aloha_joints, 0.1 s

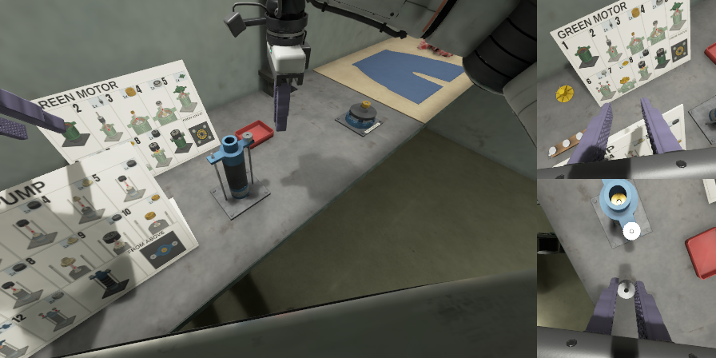R joints 102 21 -87 75 -81 99 -33, 529 -102 243, 0 0 -100, 100 -4 0, 24. L joints 97 70 -63 127 -100 100 62, 455 314 333, 56 9 -82, 15 -99 0, 43. Torso joints 386. Base. Camera 144 -12 528, 60 -10 -79, -16 -99 0
[1.696, 1.217, -1.108, 2.224, -1.742, 1.747, 1.075, 0.34, 1.773, 0.363, -1.527, 1.301, -1.420, 1.729, -0.579, 0.19, 0.386, 0.000, 0.000, 0.000]

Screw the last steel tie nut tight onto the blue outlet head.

[1.696, 1.217, -1.107, 2.224, -1.742, 1.747, 1.074, 0.34, 1.786, 0.279, -1.505, 1.283, -1.405, 1.745, -0.659, 0.00, 0.386, 0.000, 0.000, 0.000]
